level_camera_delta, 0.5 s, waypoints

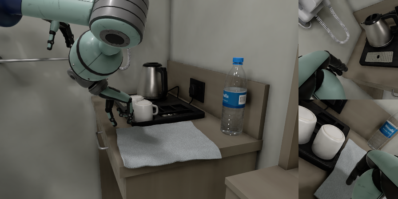R -95 285 733, 7 100 3, 96 -7 27, 18, tips 15 24 124, 16 70 125, 6 43 74, -10 40 66. L -337 43 914, 0 100 0, -44 0 -90, 96, tips 15 12 123, 21 -106 124, 4 -106 125, -13 -107 122. Camera 1135, 0 27 96, 100 0 0

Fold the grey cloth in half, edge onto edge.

R493532512500502499499t500500500i500500500m500500499r500500500 L500500500
